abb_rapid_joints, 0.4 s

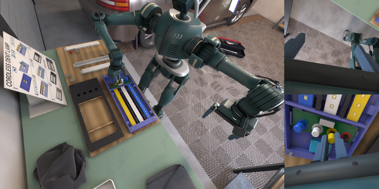R joints 85 35 -94 109 -96 85 -30, 411 -106 884, 0 0 -100, 97 26 0, 15. L joints 132 85 -104 99 99 -116 16, 352 479 1101, 0 0 -100, 0 -100 0, 110. Torso joints 369. Base. Camera 748 365 1564, -47 -34 -82, -71 69 12
T_ROB_R: MoveAbsJ [85.4,34.8,-94.2,109.5,-95.7,84.9,-30.0], vmax, fine, tool0;
T_ROB_R: g_MoveTo 14.7;
T_ROB_L: MoveAbsJ [131.8,84.6,-104.1,99.4,98.8,-116.3,16.4], vmax, fine, tool0;
T_ROB_L: g_MoveTo 110.0;
Set_torso [368.8];
Set_base [0.0,0.0,0.0];

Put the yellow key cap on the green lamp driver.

T_ROB_R: MoveAbsJ [84.7,34.7,-94.7,109.2,-96.5,84.3,-30.2], vmax, fine, tool0;
T_ROB_R: g_MoveTo 0.0;
